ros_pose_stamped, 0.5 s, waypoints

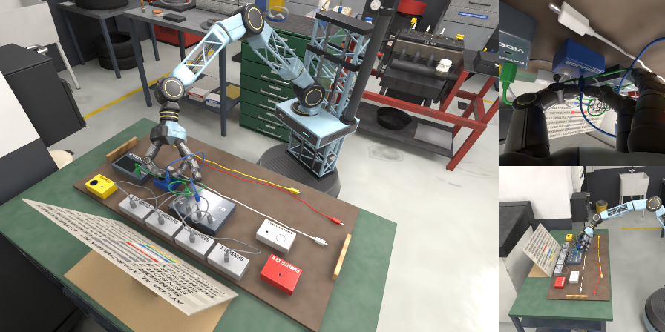R 926 246 68, 38 63 -68, -86 51 -1, 5, tips 0 -16 157, 30 94 176, 0 12 161, -30 95 177. Base. Camera 1082 889 704, -44 -58 -68, -83 56 5
pose: {position: {x: 0.9263, y: 0.2463, z: 0.0680}, orientation: {x: -0.454, y: 0.796, z: 0.194, w: 0.349}}
gripper: {position: 0.0048}
thumb: {thumb_x: 0.0000, thumb_y: -0.0156, thumb_z: 0.1571}
index: {index_x: 0.0303, index_y: 0.0944, index_z: 0.1759}
middle: {middle_x: 0.0000, middle_y: 0.0125, middle_z: 0.1606}
ring: {ring_x: -0.0303, ring_y: 0.0945, ring_z: 0.1765}
base: {forward: 0.0000, left: 0.0000, turn_left: 0.000}

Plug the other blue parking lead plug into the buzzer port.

pose: {position: {x: 0.9270, y: 0.2479, z: 0.0548}, orientation: {x: -0.454, y: 0.797, z: 0.194, w: 0.348}}
gripper: {position: 0.0000}
thumb: {thumb_x: 0.0000, thumb_y: -0.0010, thumb_z: 0.1487}
index: {index_x: 0.0303, index_y: 0.0945, index_z: 0.1758}
middle: {middle_x: 0.0000, middle_y: -0.0127, middle_z: 0.1440}
ring: {ring_x: -0.0303, ring_y: 0.0944, ring_z: 0.1766}
base: {forward: -0.0002, left: 0.0000, turn_left: 0.000}
